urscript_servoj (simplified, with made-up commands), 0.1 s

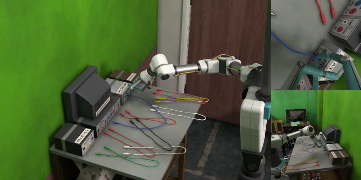R joints 62 53 -63 99 49 -65 41, 760 -323 58, 56 4 -83, 82 6 56, 40, tips 0 53 154, 10 6 198, -12 6 199. Torso joints 292. Base. Camera -83 1517 1454, 34 -76 -56, -92 -40 -1
servoj([1.0758, 0.9273, -1.1028, 1.7293, 0.8521, -1.1410, 0.7189])
rq_move(197)
set_thumb([0.000, 0.053, 0.154])
set_index([0.010, 0.006, 0.198])
set_middle([-0.012, 0.006, 0.199])
set_torso([0.292])
set_base([0.000, 0.000, 0.0000])

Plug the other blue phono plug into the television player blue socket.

servoj([1.0942, 0.8870, -1.1259, 1.8020, 0.7925, -1.2166, 0.8436])
set_index([0.011, 0.006, 0.199])
set_middle([-0.012, 0.005, 0.199])
set_base([0.000, 0.000, 0.0005])
